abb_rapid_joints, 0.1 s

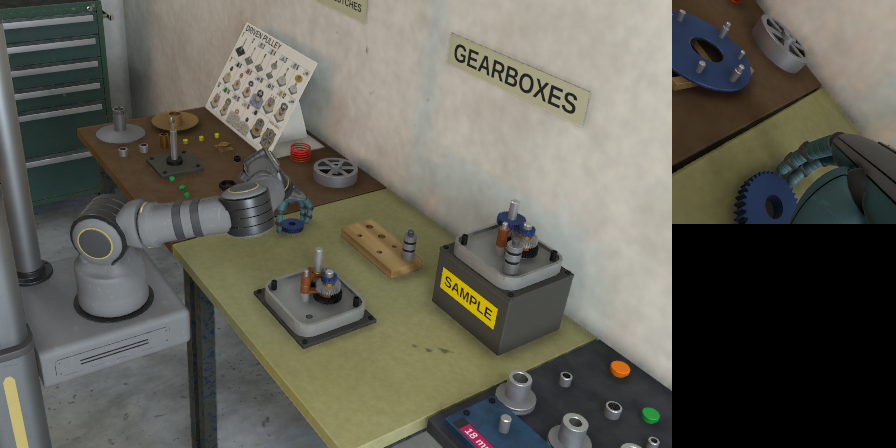R joints 40 77 80 106 -114 59 68, 543 152 14, 0 0 -100, 99 17 0, 65, tips 13 0 105, 20 78 106, 6 78 105. Torso joints 539. Base. Camera -259 -1198 947, 49 71 -51, 84 -53 6
MoveAbsJ [39.8,76.6,80.3,106.0,-114.2,58.9,67.8], vmax, fine, tool0;
g_MoveTo 65.1;
Set_thumb [12.9,0.0,104.8];
Set_index [20.4,77.7,105.7];
Set_middle [5.9,77.7,105.3];
Set_torso [538.7];
Set_base [0.0,0.0,0.0];

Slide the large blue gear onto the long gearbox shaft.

MoveAbsJ [39.7,76.8,80.0,105.9,-114.5,58.7,68.0], vmax, fine, tool0;
g_MoveTo 65.2;
Set_thumb [12.9,-0.1,104.8];
Set_index [20.4,77.9,105.6];
Set_middle [5.8,77.9,105.3];
Set_base [-0.2,0.0,0.0];
